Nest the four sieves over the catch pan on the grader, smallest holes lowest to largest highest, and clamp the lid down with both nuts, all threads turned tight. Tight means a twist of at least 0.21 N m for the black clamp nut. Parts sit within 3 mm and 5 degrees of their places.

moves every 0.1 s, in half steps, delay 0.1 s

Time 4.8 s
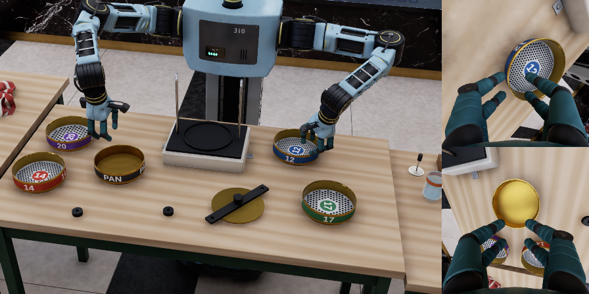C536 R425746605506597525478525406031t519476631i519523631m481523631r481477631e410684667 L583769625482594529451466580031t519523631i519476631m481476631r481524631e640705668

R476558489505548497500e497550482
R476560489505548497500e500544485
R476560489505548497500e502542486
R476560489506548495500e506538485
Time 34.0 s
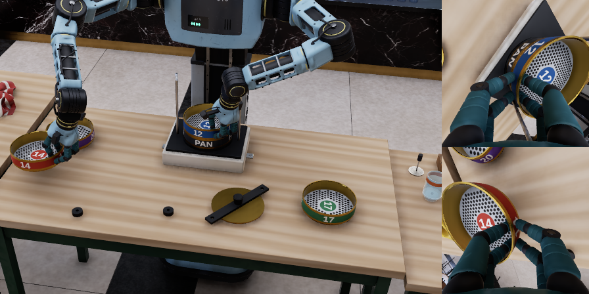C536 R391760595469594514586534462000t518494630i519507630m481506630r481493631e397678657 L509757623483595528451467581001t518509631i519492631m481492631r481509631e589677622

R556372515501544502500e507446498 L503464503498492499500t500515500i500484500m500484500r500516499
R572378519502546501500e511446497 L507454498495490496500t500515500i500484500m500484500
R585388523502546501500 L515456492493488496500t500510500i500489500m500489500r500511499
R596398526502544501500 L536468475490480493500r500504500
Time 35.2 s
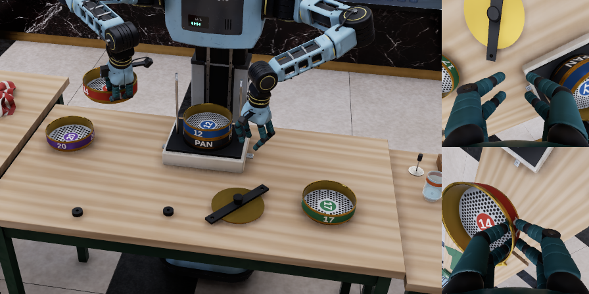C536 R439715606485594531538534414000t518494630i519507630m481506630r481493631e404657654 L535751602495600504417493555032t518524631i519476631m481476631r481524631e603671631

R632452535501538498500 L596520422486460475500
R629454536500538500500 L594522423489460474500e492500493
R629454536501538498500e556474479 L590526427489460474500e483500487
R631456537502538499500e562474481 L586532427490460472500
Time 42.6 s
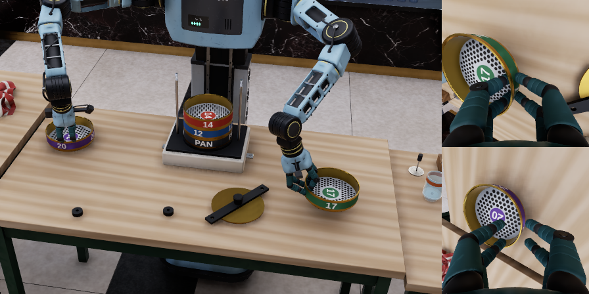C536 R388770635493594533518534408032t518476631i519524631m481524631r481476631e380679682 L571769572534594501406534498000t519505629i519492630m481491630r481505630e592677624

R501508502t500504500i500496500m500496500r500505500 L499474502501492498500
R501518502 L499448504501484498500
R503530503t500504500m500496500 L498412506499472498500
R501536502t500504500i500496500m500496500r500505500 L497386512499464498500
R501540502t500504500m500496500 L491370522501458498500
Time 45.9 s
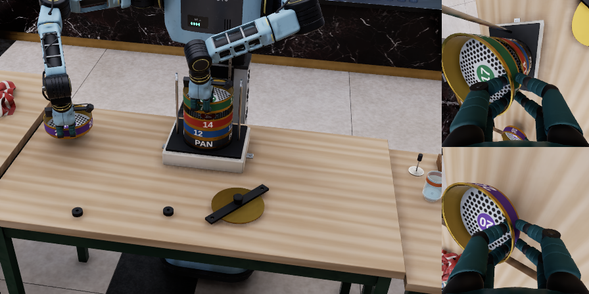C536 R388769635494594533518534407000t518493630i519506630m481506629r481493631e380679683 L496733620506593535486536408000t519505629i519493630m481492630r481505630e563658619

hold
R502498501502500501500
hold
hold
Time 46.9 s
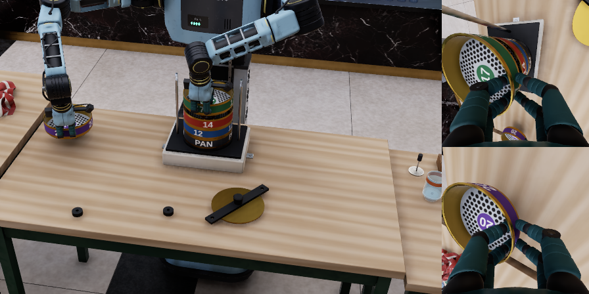C536 R388769635494594533518534408000t518493630i519506630m481506629r481493631e380679682 L496735621506594535486535408000t519505629i519493630m481492630r481505630e563658619

Lt499479488i501539465m501540464r501463470
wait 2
Ri500464471r500540465 L501508502
L501518504
L501524504
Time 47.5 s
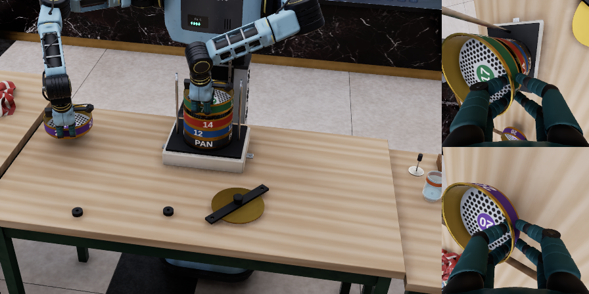C536 R388769635494594533518534408000t518493630i519506630m481506629r481493631e380679682 L496735620506594535486535408000t518506629i519493630m481492630r481505630e563658619

L501524502
hold
L503508503
hold
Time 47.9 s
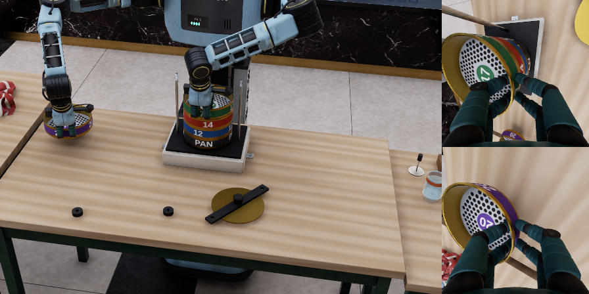C536 R388769635494594533518534408000t518493630i519506630m481506629r481493631e380679682 L496739621506593535486536408000t518506629i519493630m481492630r481505630e562660618

L503500503
hold
hold
L502498501
hold
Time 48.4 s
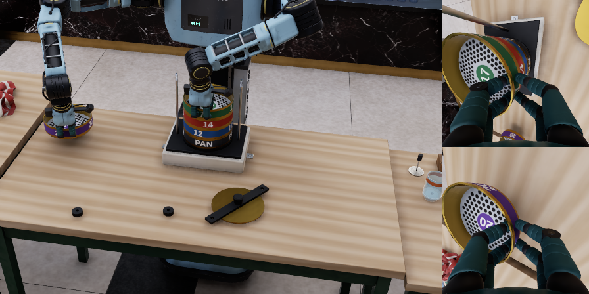C536 R388769635494594533518534408000t518493630i519506630m481506629r481493631e380679682 L496739621505594535486535408000t518506629i519493630m481492630r481505630e563660618

hold
hold
Ri500465472
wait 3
R503472503502502501500 L503500503500500500500t500485492i501530478m501532477r501472481
R504446501502506501500 Lt500495498i500510495m500511495r500491496
R510408501502512501500 Lt500501500i500499500m500499500r500501500
R517384499502516501500 L504498501t500503500i500497500m500497500r500503500
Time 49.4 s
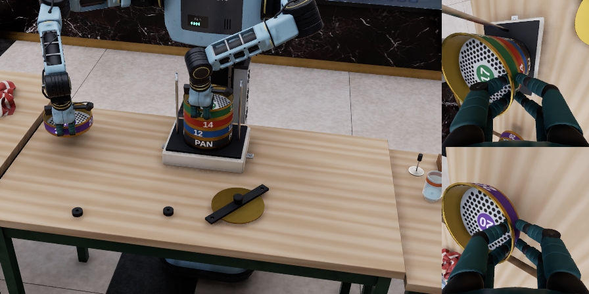C536 R388767635494594534517534408000t518493630i519506630m481506629r481493631e380678684 L496739621505594535486535408000t518506629i519493630m481491630r481505630e563660618

R530368498502520501500 L502482501499502502500t500505500i500495500m500496500r500507500
R541364495502522501500 L504460501498504501500t500517501i500486500m500486500r500519501
R557366496504522501500e502466501 L506442495495510503500t500515501i500485500m500486499r500517500
R571370494504522501500e505464489 L512438487493514502500t500510501i500490500m500491500r500511500
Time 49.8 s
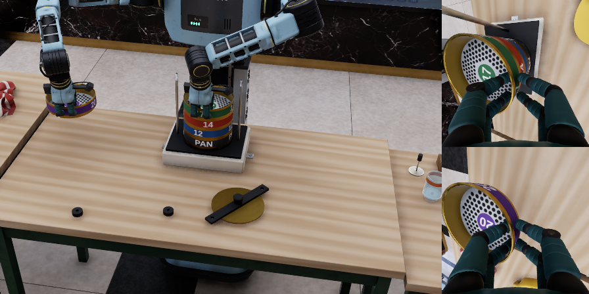C536 R392746634498594534507534406000t518493630i519506630m481506629r481493631e378674689 L496737621505594534485535408011t518513630i519486631m481485631r481513631e563659619

R583380493504522501500e508466479 L525460464489522503500i500496500m500497500r500504500
R595390490504524499500e513464469 L536490442486528504500
R607402490504524499500e518462459 L546526422484532506500
R618412489504524499500 L553552411482534505500
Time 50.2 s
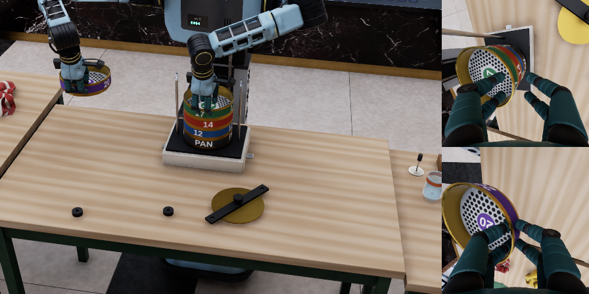C536 R402728633501594534496534406000t518493630i519506630m481506629r481493631e379668687 L498730617507595530476530408031t518523631i519476631m481476631r481523631e566655620

R625422487502522501500 L556568408481534507500
R631432487502522501500 L556576410481534507500
R635442488502520499500 L555580412483534508500
R639450489502520499500e547462433 L553582413483532508500
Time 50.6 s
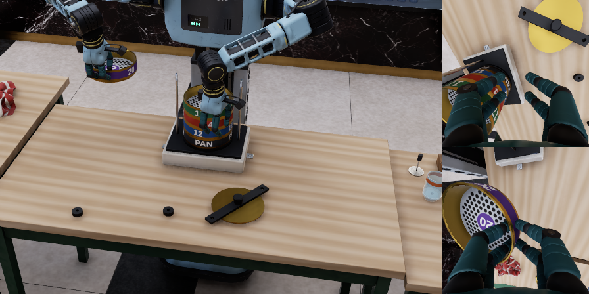C536 R421713631505594534484535408000t518493630i519506630m481506629r481493631e383662678 L506738602508598519458521412031t518523631i519476631m481476631r481524631e570660619

R639456487502520499500e556460429 L553584411485532510500
R641460487502520499500e562460431 L553586413485532510500
R641462487502520499500e568464432 L552586417485530510500
R643464488501520496500i500465473r500541464e574468434 L549586425486528511500
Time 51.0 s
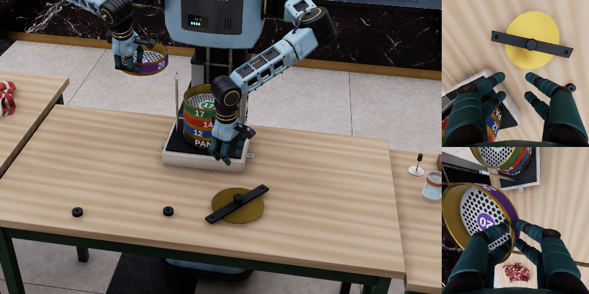C536 R447705628509594534472535411000t518493630i519506630m481506629r481493631e392655667 L516754585505599509439510421031t518523631i519476631m481476631r481524631e572668618

R644466486501520496500e581470436 L538574440487524509500
R643474488501520498500e587474438 L526558460489518507500
R641488487501518498500e590482441 L515534477493512504500
R632508491501518498500e587494446 L507516492
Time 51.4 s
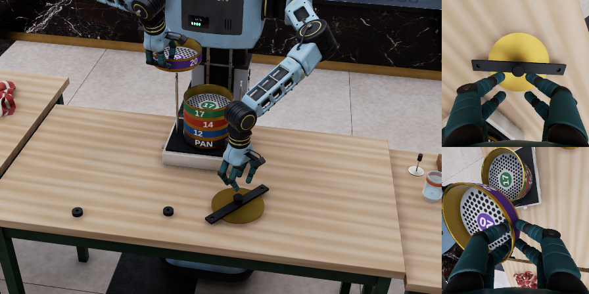C536 R470699625513593533462536414000t518493630i519506630m481506629r481493631e405650657 L523767573501600502428502431031t518523631i519476631m481476631r481524631e573676618

R602540493501514496500e567510455 L501504498498502501500
R570570496501510496500e544524465
R536600498 L499500504
R514618502
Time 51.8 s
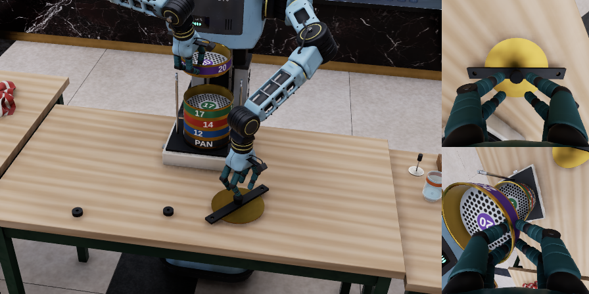C536 R489704623515593533455536418000t518493630i519506630m481506629r481493631e417650649 L524769572500600500426500433031t518523631i519476631m481476631r481524631e573678618

R503608503
R501586504
R501550504
R501524504
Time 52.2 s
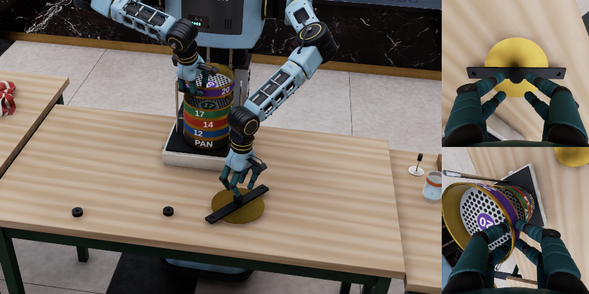C536 R491722623516593533455536419000t518493630i519506630m481506629r481493631e418657645 L524769572500600500426500433031t518523631i519476631m481476631r481524631e574678618

R499506502500500500500
hold
L499498502
hold
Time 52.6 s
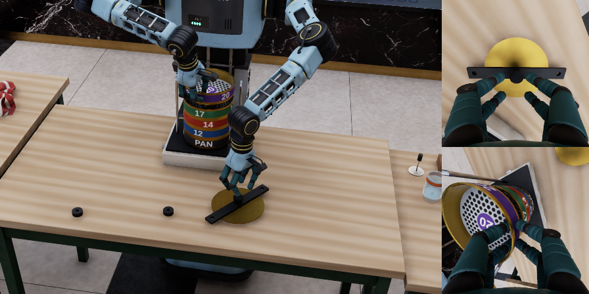C536 R491725623516593532455536418000t518493630i519506630m481506629r481493631e418659645 L524769572500600500426500433031t518523631i519476631m481476631r481524631e574678618

hold
hold
R499498504 L497496503
Ri500466474r500541463 L495496503
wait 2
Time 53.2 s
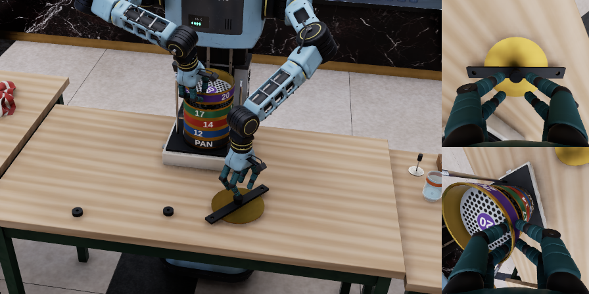C536 R491725623516593532455536418000t518493630i519506630m481506629r481493631e418659645 L523769572500600500426500433031t518523631i519476631m481476631r481524631e573677618

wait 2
R498506501499500498500
R496514501
R495518503
R497518503e502502499
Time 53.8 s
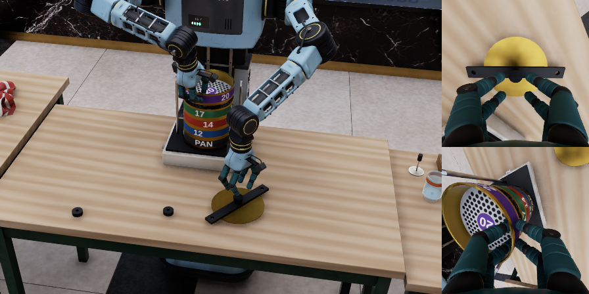C536 R491726623517593532455536418000t518493630i519506630m481506629r481493631e417659645 L523769572500600500426500433031t518523631i519476631m481476631r481524631e573678617

R499518502e502502499
R501516502e503508497
R499510502e503508497
hold
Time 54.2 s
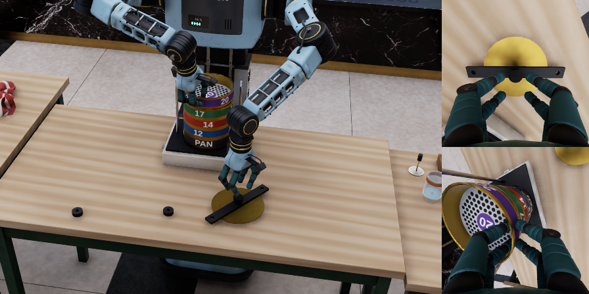C536 R490730623517593531455536418000t518493630i519506630m481506629r481493631e417660645 L523769572500600500426500433031t518523631i519476631m481476631r481524631e573678618

R499500502
hold
hold
R499500502t500515492i500481490m500479488r500525485 L501508502t500495500i500504500m500505500r500495500
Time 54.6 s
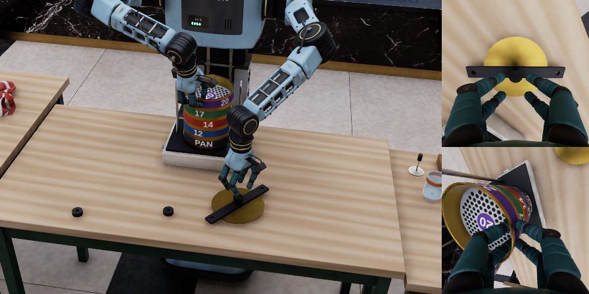C536 R490730623517593531455536418000t518493630i519506630m481506629r481493631e418660645 L523769572500600500426500433031t518523631i519476631m481476631r481524631e573678618

Rt500501500i500501500m500500501r500499500 L501518502
Rt500498500i500502500m500502500r500498500 L499530502t500495500i500504500m500505500r500495500
R499498502t500496500i500504500m500504500r500496500 L500536500t500495500i500504500m500505500r500495500
R499482504498496499500t500490500i500510500m500511500r500489499 L500540500t500495500i500504500m500505500r500495500
